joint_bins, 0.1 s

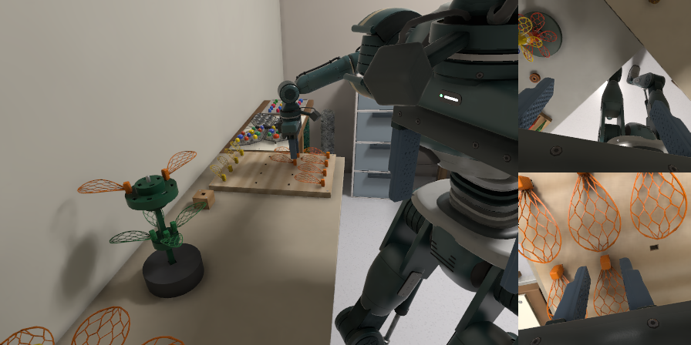R joints 99 131 -119 114 76 -76 19, 128 -551 49, -5 2 -100, 53 85 -1, 35. L joints -10 133 32 127 134 -78 48, 312 236 345, 0 0 -100, -1 -100 0, 110. Torso joints 435. Base. Camera 512 404 518, -23 -86 -46, -95 30 -9

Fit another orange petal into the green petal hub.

129 127 124 126 128 131 129 45 128 128 128 128 128 128 128 255 128 128 128 128
